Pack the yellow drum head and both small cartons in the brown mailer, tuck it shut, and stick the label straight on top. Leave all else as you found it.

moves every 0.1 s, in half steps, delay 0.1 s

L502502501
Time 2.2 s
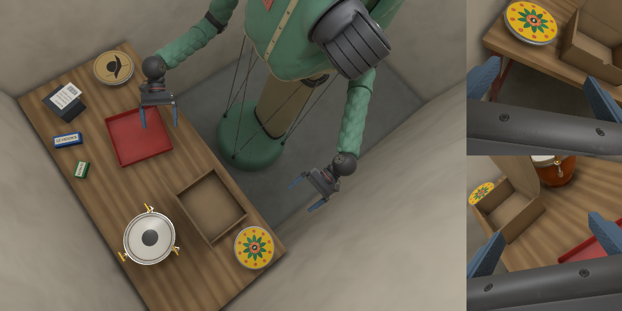C573 R452747350509544411401513496110e504771500 L587761284432550446431482570110e665737432

R502500501 B498499504
B492498513
B484496526
B476493540
B469490552
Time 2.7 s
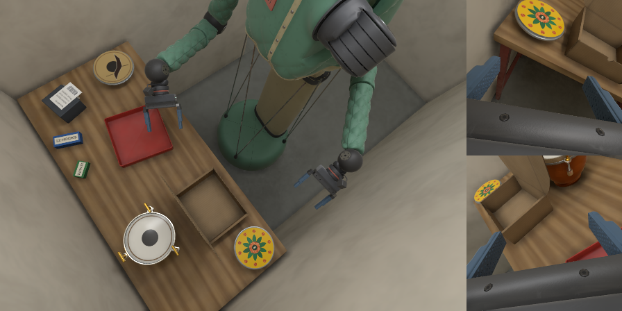C573 R462747346516544411402513489110e504771500 L602761289436550442426482565110e669736443

B464488561
L499500502 B458487571
B456486574
B455485577
B453484579
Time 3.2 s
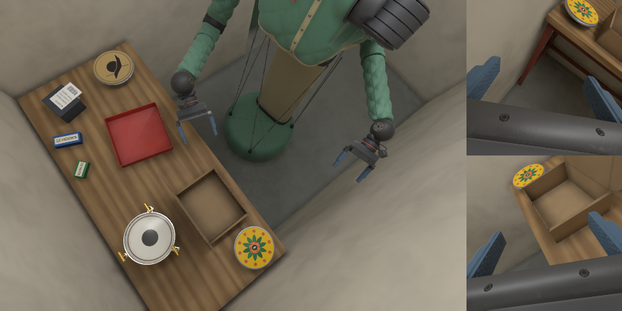C573 R501747337537544418407513465110e502771496 L650761318453550427412482544110e676737483

B455485575
B459487569
B463488564
L499502497 B468490555
B475492542
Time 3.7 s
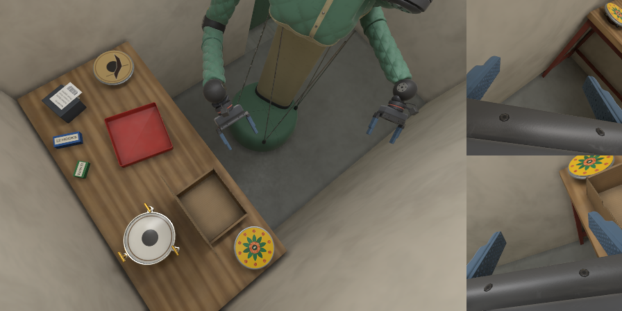C573 R538747339556544430419513444110e502771493 L688761356472550418404482522110e674737522

B482495530
B490498515
hold
hold
hold
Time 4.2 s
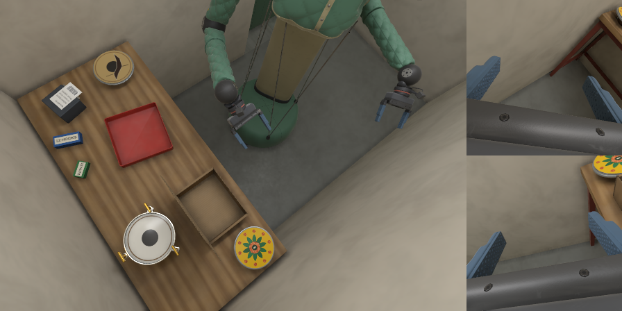C573 R547747341560544433422513439110e502771493 L696761366476550417403482516110e672737531

hold
hold
R501500503473480530500 L494506493497504497500
R500500500447462561500 L484512481492510493500
R498500499433452573500 L466520466485516488500
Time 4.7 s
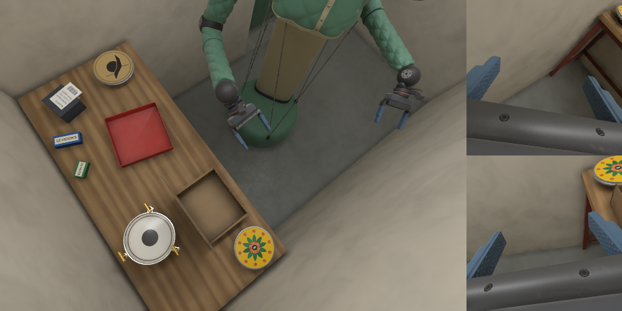C573 R547747341559544433431485429110e492768493 L694762364475549416403485520110e673737530

R499502502433452573500 L454526452480522484500
R499500502433452573500 L447530443478524479500
R501500503435450576500e390438479 L443530437478526479500
R502500501435452576500 L438528433478526479500
R500500500433452573500 L436528433481528478500
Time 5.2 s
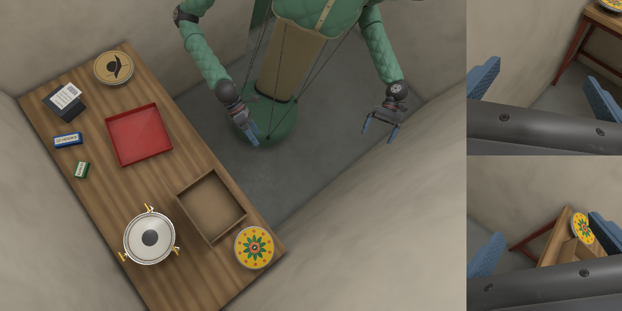C573 R547747341559544432497417444110e465754489 L680769348464538415409507541110e681745519

R501502503433450573500 L432526431483528476500
R499500502435450576500 L428524430483528476500
R501500503435452576500e418428462 L425526428483528476500
R501500503436452572500 L424524430483528476500
R501500503433450575500 L421524427483528476500
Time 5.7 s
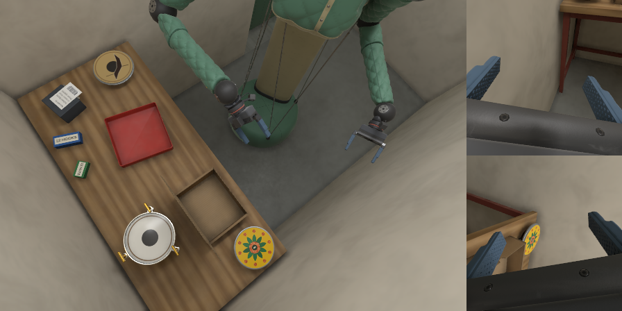C573 R547747341560544433566425510110e443736480 L660775330451534420426533559110e691755499

R501498503433450575500 L420524429483528476460
R501500503435452574500 L420526429483528476460
R502500501436452572500 L419524431483526476460
R501500503433450575500 L415524427483526476460
R501500503439456569500 L416522429483526476470
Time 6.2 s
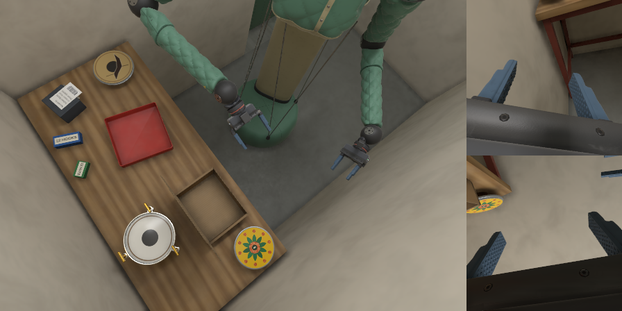C573 R547747340560543433574503568110e429718470 L638782310440534428452556567053e697764473

R500504504459478544500 L416522429481526478500
R502506507478500517500 L418522430479524477500
R501516515486514503500e536560552 L422518436478522479500
R497524518486522503500e549574568 L424514441479520481500
R494530521485528507500e558580572 L424514441479520481500
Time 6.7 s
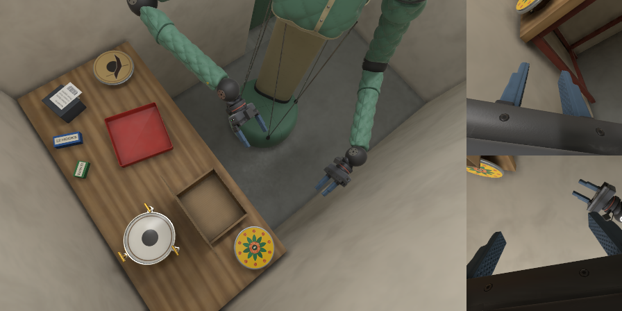C573 R546750343552539424568534564110e434725477 L617787292432534435479576562040e698768446

R493534523486532514500e566582573 L418514434476520480500
R489530524487534517500e575580572 L415512431474520479500
R484526524491536518500 L411508430472520479500
R478522524493536519500e591574571 L414504433471520480500
R474518524495536519500e588568566 L414502433470518482500
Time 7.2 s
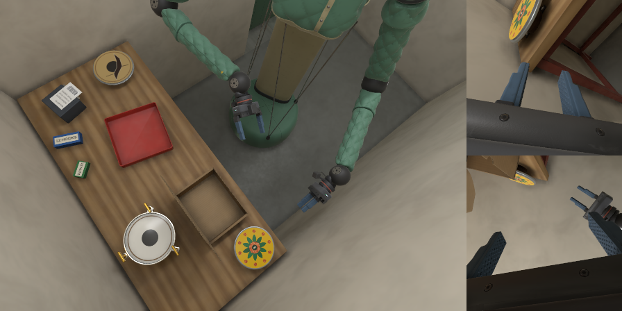C573 R543757348522536409577551538110e453744496 L594790274426532440504590543040e693769418

R467512524498534521500e578554553 L416500434470516482500
R465510525500534522500e566542540 L415496436470516482500
R460506525500534522500 L427492444473514486500
R457504529503536520500 L449494461481510488500
R467502524502526516500 L474496479490504494500
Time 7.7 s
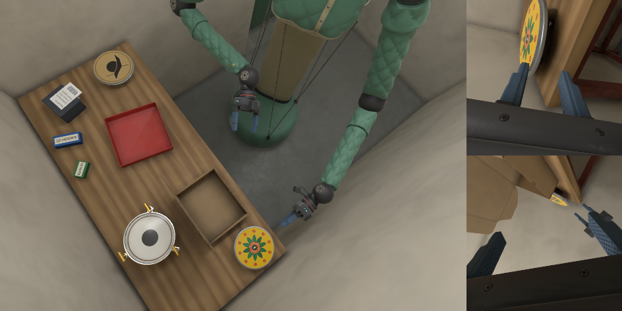C573 R533760355487537408574565515110e469755508 L575789258423528443521596519040e685766396

R488502515502512507500 L490496492
L497500501498500499500
R500500500500502500500
hold
hold
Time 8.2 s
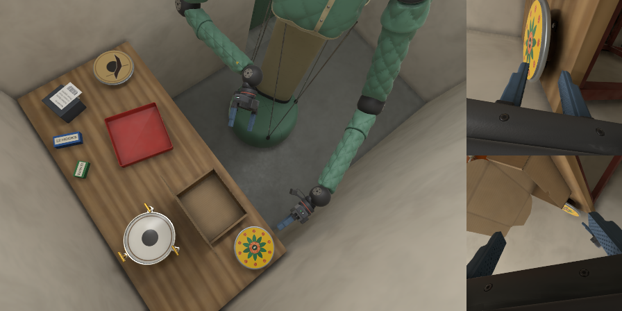C573 R531760356480537409573567511110e472756509 L573789257423528442522596516040e683766394

L501500503
R501502503
L503500503
R503502503
L503500503
R501500503
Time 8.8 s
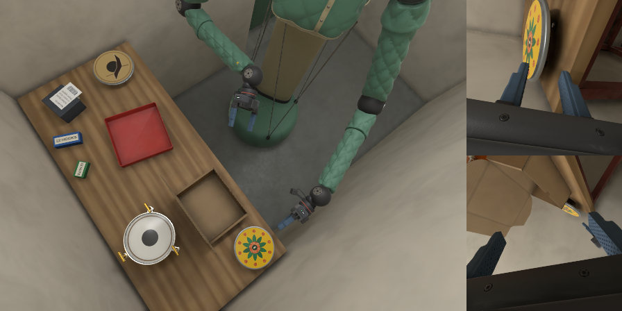C573 R531760356480537409573567511110e472756509 L574789257423528442522596516040e684766395

hold
R496500505501502503500 L499500502
R478500517503514510500
R459500529507526515500
R451500539510532519500e525512512
R448498540512532520470
